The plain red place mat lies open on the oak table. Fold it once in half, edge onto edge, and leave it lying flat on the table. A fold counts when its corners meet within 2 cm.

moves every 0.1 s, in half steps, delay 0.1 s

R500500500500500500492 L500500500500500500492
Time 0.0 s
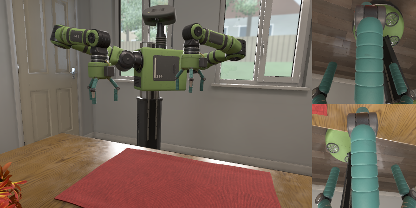C509 R448529432500600500409500459102e394463476 L535518448500600500409500460102e592472486

R500506500 L503502495498498499500
R499514502500498500486 L509504487497494498485
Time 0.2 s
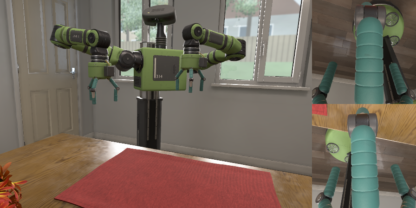C509 R448529432500600500409500459091e394463476 L535519447500600499409500459091e592472486

R500540503502494504500 L524510463491482496500
R504570505503492507493 L540518435483470493493
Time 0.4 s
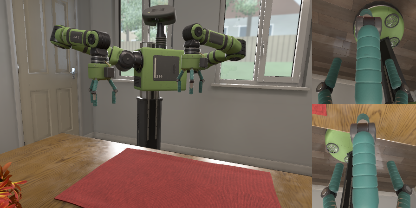C509 R448533432499600500409499458084e394465475 L537519444502600496411500454084e592472486

R509586504504490508500e512528462 L551524416479462492500
R518584498503490507500e525506454 L551526416479462492500
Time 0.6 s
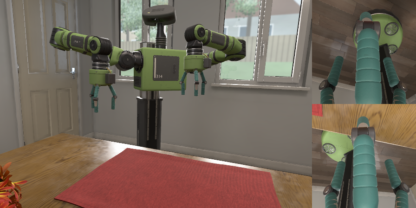C509 R449541432496600502411498455079e395468472 L542522436505599490418499443079e593472486

R525574496504490505500e546470444 L547522423480464491500
R533568494504490505493e570448432 L547522426480466491493
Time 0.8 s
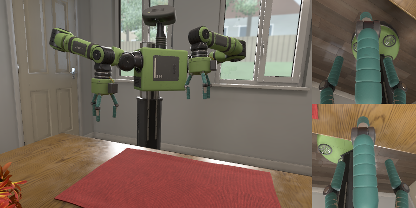C509 R450547432495600502412497453079e398466467 L545523431508599487423498436079e592473485

R551562487503488507500e597438417 L552524419475462490500
R571558479503488507500e620454405 L558528409474458489500
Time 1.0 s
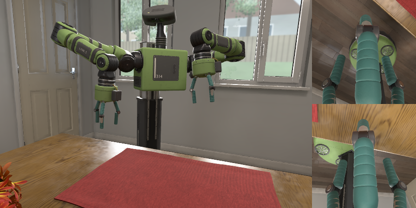C509 R455554431492600503414495449072e406460460 L551526422515597479433494426072e591474485

R593550472504486508500 L564532398472452488500
R607542465504486508500e636502410 L571536388470448487500
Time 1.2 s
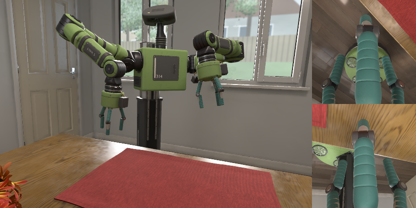C509 R461557429489599504416493446072e418457451 L555528415520595476441492419072e588475483

R616532464504484508500e634516423 L570538386468446487500
R616526464504484508500 L571538388468448487500
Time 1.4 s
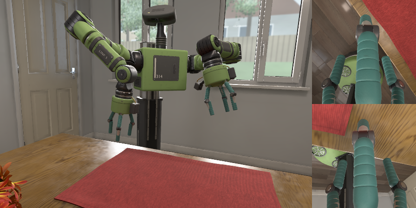C509 R474561425485599506420491441072e431458443 L563533402530590470459484410072e583478480

R602522469505486506500e608530453 L562536404472454488500
R583518475504490505500e583532468 L549530422477464491500
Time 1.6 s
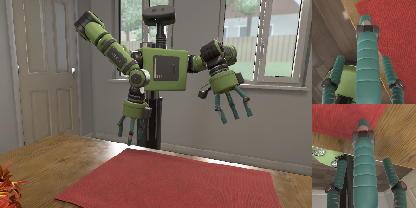C509 R482563423483598506422490438072e442461438 L568535395536588468469479407072e575482478

R555514485 L531520448483476493500
R530508492500496500500 L516510470489486495500
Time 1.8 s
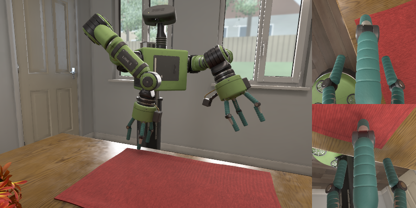C509 R488565421481598507424490436072e448464436 L572538389542585467478474406072e567485476

R514504498500498500500 L506504487
hold
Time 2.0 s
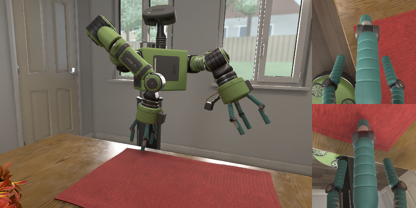C509 R489565421481598507424490436072e449464436 L572538388543584466479473406072e564486475

hold
hold
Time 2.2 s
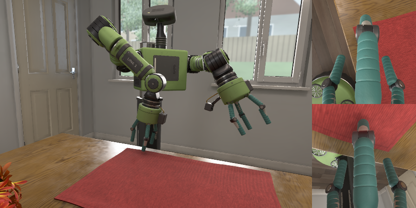C509 R489565421481598507424490436072e450464436 L572538388543584466479473406072e564486475

hold
hold
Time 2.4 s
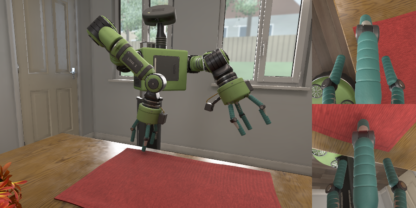C509 R489565421481598507424490436072e450464436 L572538388543584466479473406072e564486475

R500498500 L500502500
Re494506501 L500506500e497508500
Re492508504 L500516500500498500500e497516500
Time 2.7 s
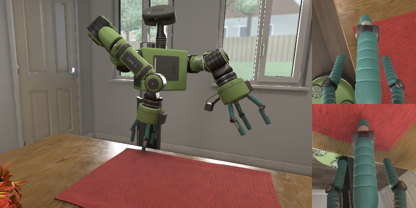C509 R489565421481598507424490436072e449465436 L573538388543584466479473406072e564487475

Re489512505 L498524499e497524500
R500498500e490514508 L500530500e500530500
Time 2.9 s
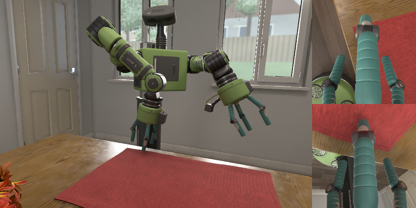C509 R489565421481598507424490436072e449466436 L572540388543584466479473406072e564489475

Re489516509 L500536500e502536501
Re488520511 L500542500e502542501
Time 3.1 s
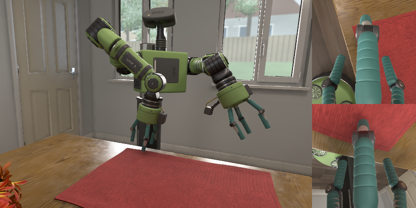C509 R489565421481598507424490436072e448467437 L572544388543584466480473406072e564492475

Re488522511 L501544498e500546500
Re488524511 L501546498e500548500
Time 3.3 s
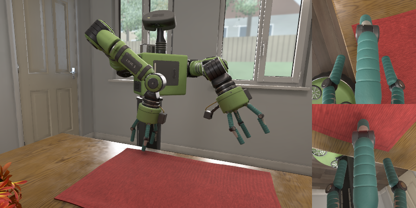C509 R489565421481598507424490436072e446469438 L572548388543584466480473406072e564496475

Re489524512 L500550500e502548501
R500500500e489526512 L500548500e503548500
